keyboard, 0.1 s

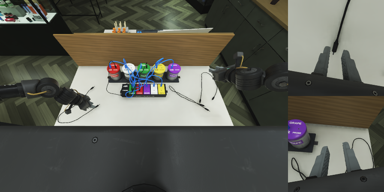R 419 438 403, 0 60 80, 95 -25 19, 28. L -377 653 259, 16 98 14, -66 0 75, 24. Base. Head 0 63. Camera 704, 0 89 46, 100 0 0

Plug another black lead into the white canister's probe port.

-
